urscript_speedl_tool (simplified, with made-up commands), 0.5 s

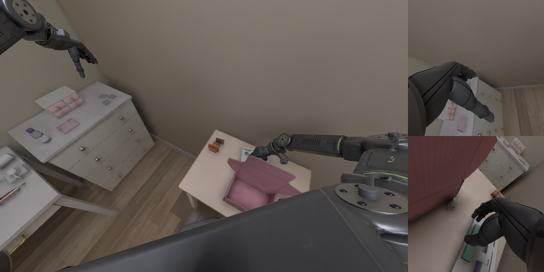R 293 690 323, 10 99 -14, -95 13 28, 38, tips 13 14 105, 20 64 106, 6 65 105, -9 34 55, -18 32 50. L -429 261 503, 0 100 0, 4 0 -100, 81, tips 13 10 103, 18 -89 104, 3 -90 105, -11 -90 102, -24 -88 86. Base. Head -15 54. Camera 1560, 0 81 59, 100 0 0

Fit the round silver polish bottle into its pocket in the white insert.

right: speedl(in_tool([0.095, 0.082, 0.015, -0.16, 0.21, -0.20]), a=5)
right: rq_move(135)
right: set_thumb([0.000, 0.000, 0.000])
right: set_index([0.000, 0.000, 0.000])
right: set_middle([0.000, 0.000, 0.000])
right: set_ring([0.000, 0.000, 0.000])
right: set_little([0.000, 0.000, 0.000])
left: speedl(in_tool([0.000, -0.001, 0.000, 0.00, 0.00, 0.00]), a=5)
left: rq_move(0)
left: set_thumb([0.000, 0.000, 0.000])
left: set_index([0.000, 0.000, 0.000])
left: set_middle([0.000, 0.000, 0.000])
left: set_ring([0.000, 0.000, 0.000])
left: set_little([0.000, 0.000, 0.000])
set_base([0.000, 0.000, 0.000])
set_head([0.00, 0.00])
